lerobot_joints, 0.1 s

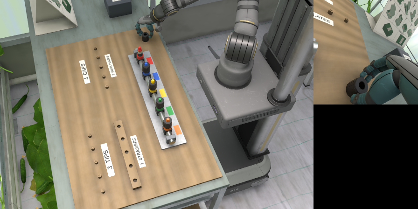R joints 126 60 87 127 -100 45 60, 332 -321 42, 0 0 -100, 71 -71 0, 33, tips 13 15 105, 20 61 105, 5 61 105. Torso joints 512. Base. Camera 626 767 1135, -17 -54 -82, -95 30 0
{"j1.pos": 126.0, "j2.pos": 59.5, "j3.pos": 86.6, "j4.pos": 127.1, "j5.pos": -100.2, "j6.pos": 45.2, "j7.pos": 60.0, "grip.pos": 42, "thumb_x.pos": 12.6, "thumb_y.pos": 15.2, "thumb_z.pos": 105.0, "index_x.pos": 20.3, "index_y.pos": 61.1, "index_z.pos": 105.4, "middle_x.pos": 5.4, "middle_y.pos": 61.5, "middle_z.pos": 105.3, "t1.pos": 511.8, "forward.pos": 0.0, "left.pos": 0.0, "turn_left.pos": 0.0}

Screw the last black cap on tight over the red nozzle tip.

{"j1.pos": 125.7, "j2.pos": 59.6, "j3.pos": 86.1, "j4.pos": 127.0, "j5.pos": -100.8, "j6.pos": 45.0, "j7.pos": 60.3, "grip.pos": 31, "thumb_x.pos": 12.6, "thumb_y.pos": 20.3, "thumb_z.pos": 105.0, "index_x.pos": 20.3, "index_y.pos": 56.2, "index_z.pos": 105.4, "middle_x.pos": 5.4, "middle_y.pos": 56.5, "middle_z.pos": 105.3, "t1.pos": 511.8, "forward.pos": 0.1, "left.pos": 0.0, "turn_left.pos": 0.0}
